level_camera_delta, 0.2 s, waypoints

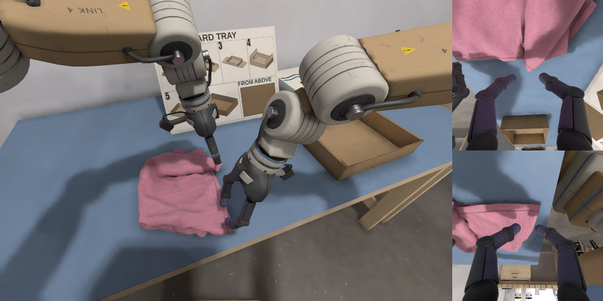R 2 379 199, -39 91 -11, 26 0 -96, 24, tips 0 -20 146, 0 21 147. L -33 360 351, 17 98 5, -32 0 95, 40, tips 0 28 146, 0 -28 147. Base. Head 0 45. Camera 1244, 0 71 70, 100 0 0

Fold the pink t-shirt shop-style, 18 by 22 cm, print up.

R495509498500491502501t500500500i500500500 L513508507501498501501t500499500i500500500 B500500500
